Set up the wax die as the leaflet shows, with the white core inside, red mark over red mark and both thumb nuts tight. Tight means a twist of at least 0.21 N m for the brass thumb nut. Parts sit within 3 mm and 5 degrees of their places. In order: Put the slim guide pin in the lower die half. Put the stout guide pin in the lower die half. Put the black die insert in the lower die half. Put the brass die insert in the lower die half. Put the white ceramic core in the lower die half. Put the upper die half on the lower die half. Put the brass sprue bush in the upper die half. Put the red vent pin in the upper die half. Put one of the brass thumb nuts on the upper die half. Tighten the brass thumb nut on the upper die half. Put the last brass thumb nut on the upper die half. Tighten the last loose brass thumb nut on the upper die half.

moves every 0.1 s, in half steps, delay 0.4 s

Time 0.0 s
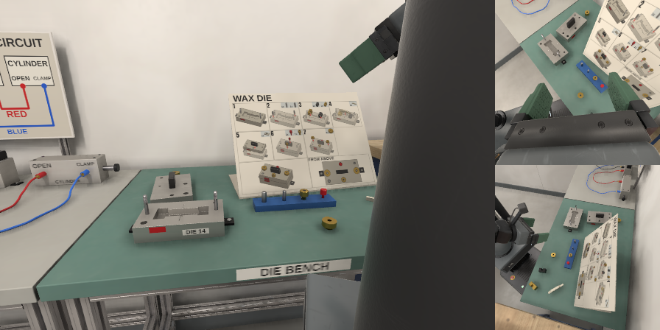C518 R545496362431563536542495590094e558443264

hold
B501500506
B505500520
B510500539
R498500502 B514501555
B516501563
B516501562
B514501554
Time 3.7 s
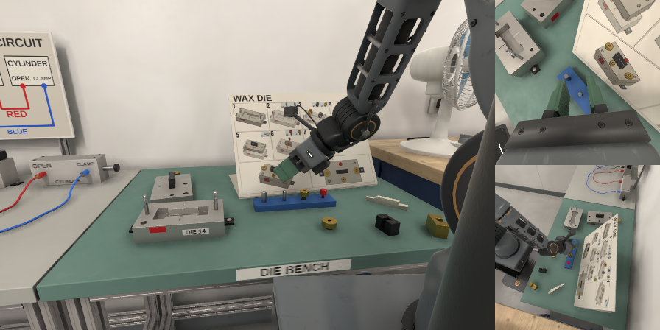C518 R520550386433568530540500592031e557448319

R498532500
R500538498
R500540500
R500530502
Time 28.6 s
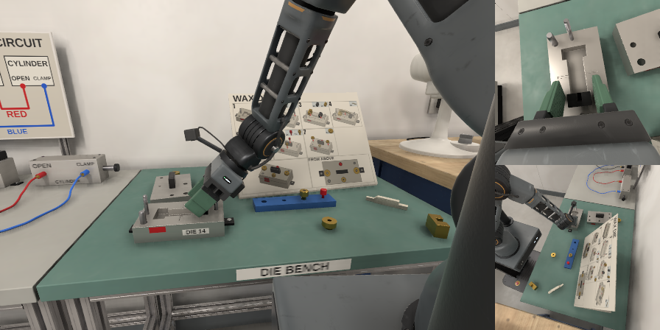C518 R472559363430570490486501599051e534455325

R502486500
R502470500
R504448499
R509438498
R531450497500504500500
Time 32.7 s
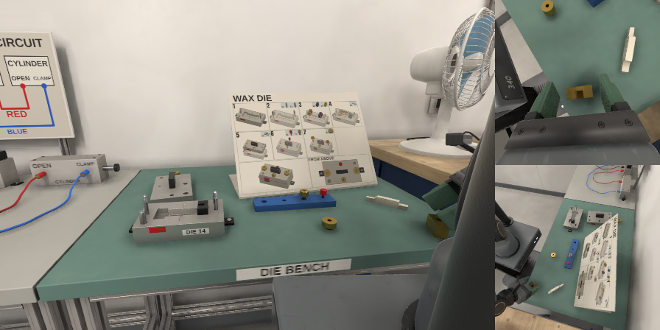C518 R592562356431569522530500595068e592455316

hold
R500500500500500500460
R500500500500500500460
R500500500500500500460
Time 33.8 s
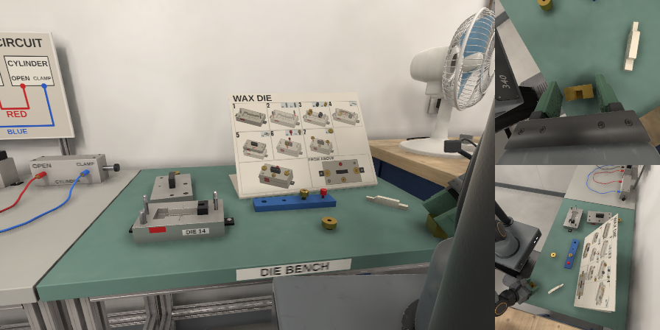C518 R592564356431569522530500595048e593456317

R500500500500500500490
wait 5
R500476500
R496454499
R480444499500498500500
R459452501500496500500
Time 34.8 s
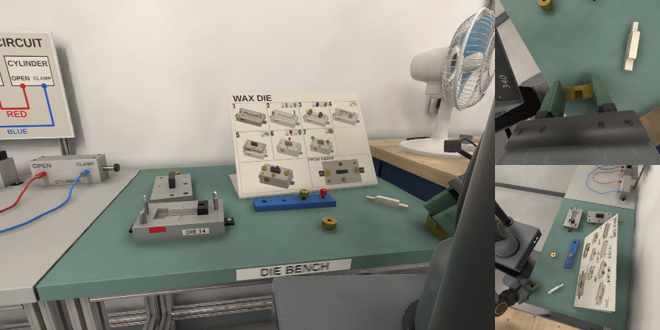C518 R592564356431569522530500595046e593456317

R430466503500492500500
R409480502500492500500
R397488503500490502500
R395488503502490502500
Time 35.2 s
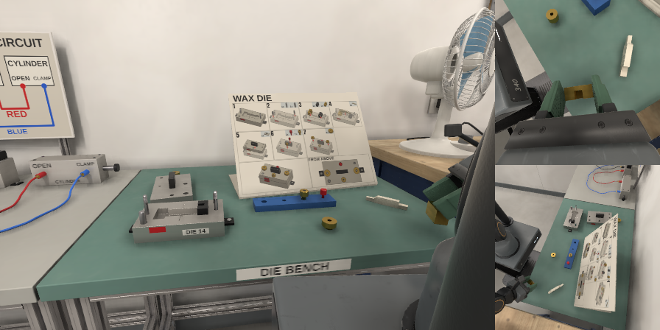C518 R588554356431569521529500596046e585450312

R393488502502490502500
R393488500500490500500
R395486501500490500500
R395486503500490502500
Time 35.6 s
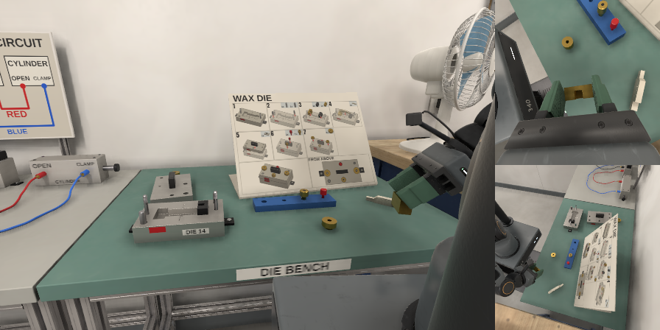C518 R567551357430569516522500597046e574446309

R395488503500492502500
R393488502502492502500
R393486502502490502500
R395486503500490500500
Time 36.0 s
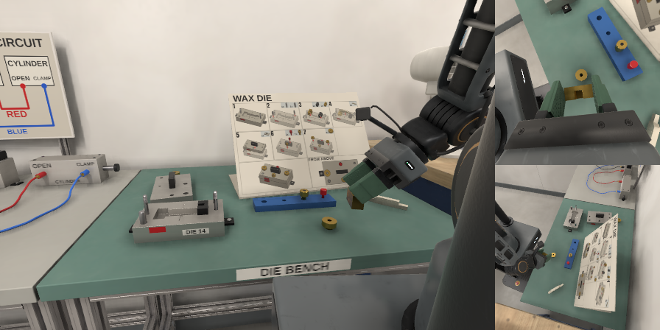C518 R548549357429570511516500599046e566444306

R395486503500490500500
R395486503500490502500
R394486505500490502500
R394486505500490502500
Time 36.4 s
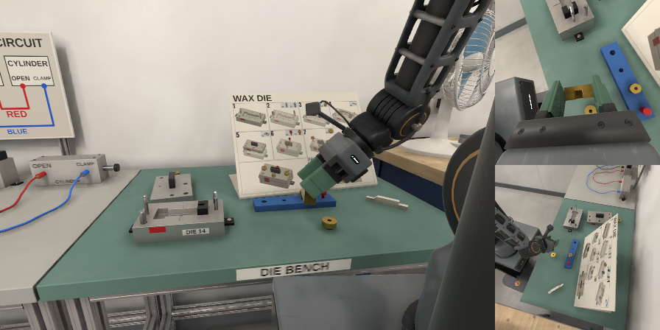C518 R522546358429570506508500600046e558443303

R395486503502492500500
R395486503502492500500
R393486502500490502500
R392486504500490502500
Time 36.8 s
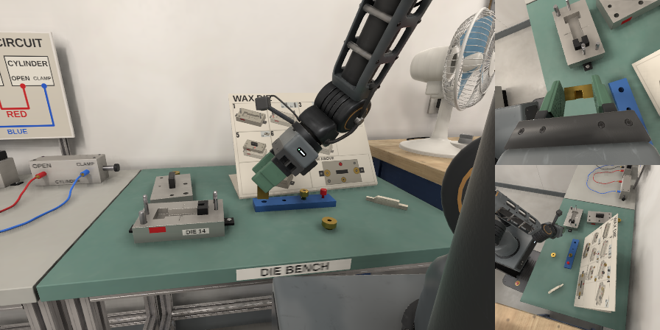C518 R500544359428570500501501600046e553444306

R394486505500490500500
R395486503500490500500
R403492503500492502500
R415502503500494502500
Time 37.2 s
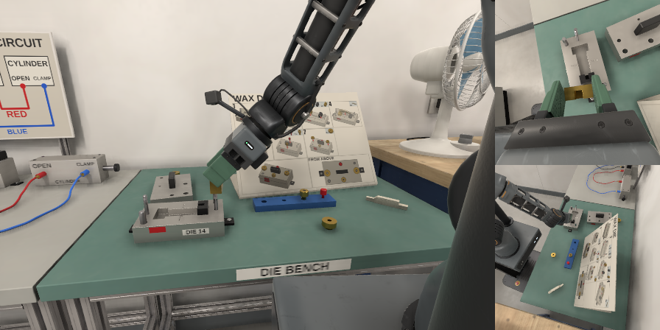C518 R478541359429570495494500600046e545446310

R444520504502496500500
R472538504502498500500
R491550504
R498554502
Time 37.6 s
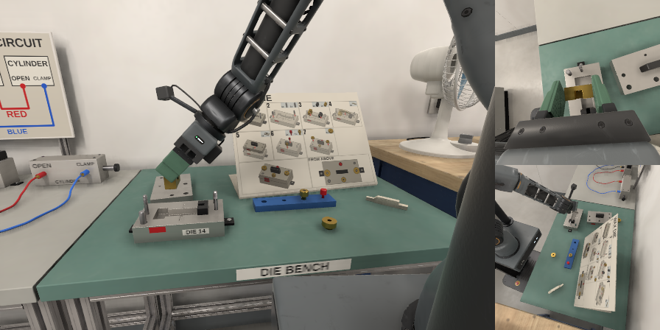C518 R457540360429570491488501599046e535450315

R500544500
R502528500
R502512500
hold
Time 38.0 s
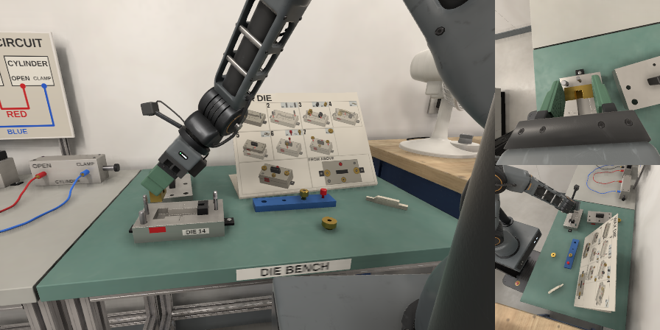C518 R454550360429570490487500599046e530455320

hold
R502502500
R502506502500500502500
R500508502
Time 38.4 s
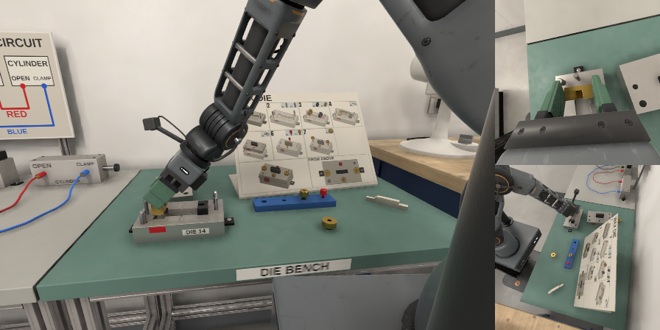C518 R454554360429570491487500599046e528456322

R500506500
R500506498
R502508498
R500506500
R500504500
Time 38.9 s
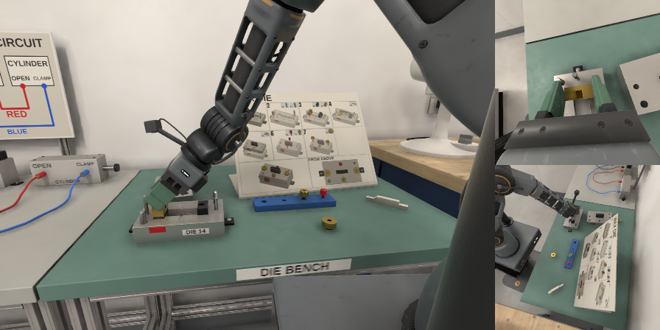C518 R454555360429569490487500599046e527457323

hold
hold
hold
R502504500
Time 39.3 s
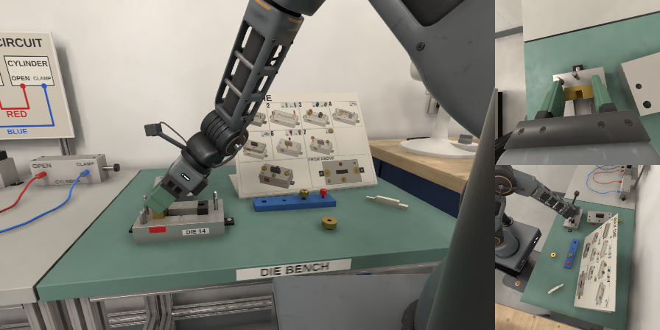C518 R454557360429569490487500599046e527458323

R502508500
R500510500
R500510500500500500514
R500508500500500500508
hold
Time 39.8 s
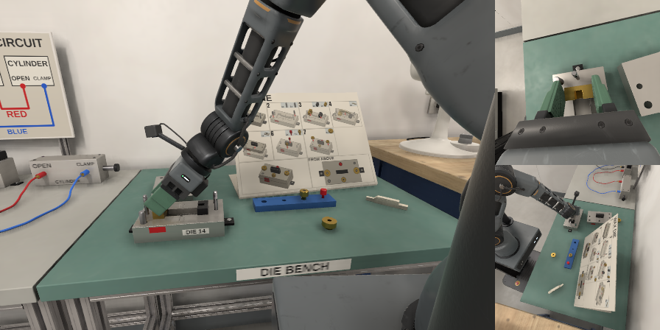C518 R454558360429569490486500599046e526458324

hold
hold
hold
hold
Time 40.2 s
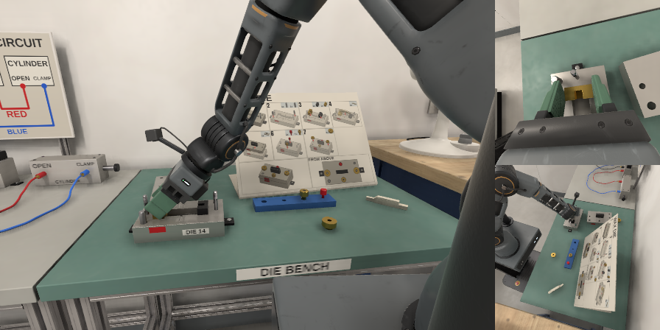C518 R454559360429569490487500599055e526459324

hold
R500486500
R500468500
R502444498500498500500
R508432500500496500500
R524444503500488500500
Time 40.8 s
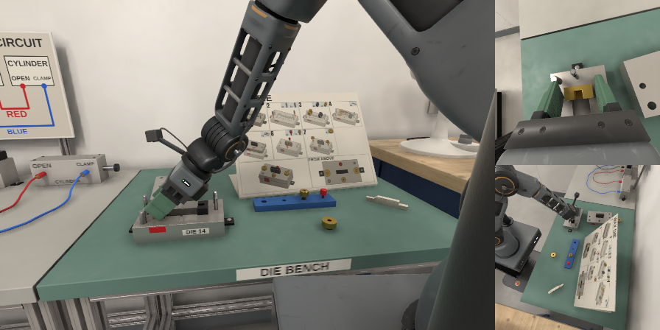C518 R454559360429569490487500599054e526458324

R544470506500478500500
R562492508500468498500
R572502508500464498480
R576508509500462498500
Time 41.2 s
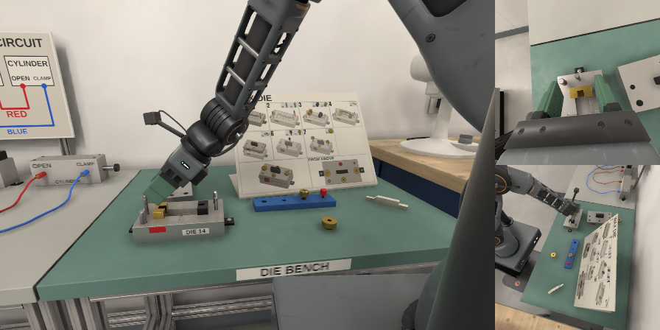C518 R454549360429569490485500599054e530454320

R576510509500460498500
R576510509500460498500
R578508509502460498500
R578508509502460498500
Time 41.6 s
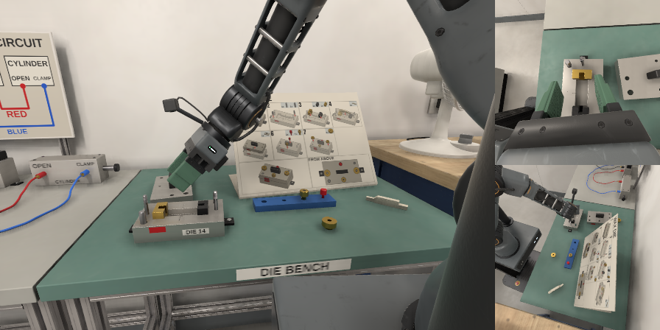C518 R468546362434570473463500593054e536453323

R577508511500460498500
R577510511501460496500
R577510511500460498500
R578508509502460498500
